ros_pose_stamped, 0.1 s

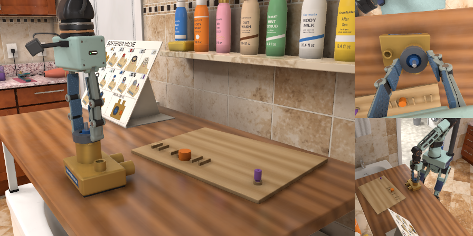R 452 42 112, 1 0 -100, 23 97 0, 58. Base. Camera -39 -463 302, 83 49 -25, 50 -86 -2
pose: {position: {x: 0.4520, y: 0.0422, z: 0.1117}, orientation: {x: 0.117, y: 0.993, z: 0.002, w: 0.007}}
gripper: {position: 0.0585}
base: {forward: 0.0000, left: 0.0000, turn_left: 0.000}

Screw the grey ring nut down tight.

pose: {position: {x: 0.4503, y: 0.0431, z: 0.1098}, orientation: {x: 0.113, y: 0.994, z: 0.005, w: 0.003}}
gripper: {position: 0.0700}
base: {forward: -0.0002, left: 0.0000, turn_left: 0.000}
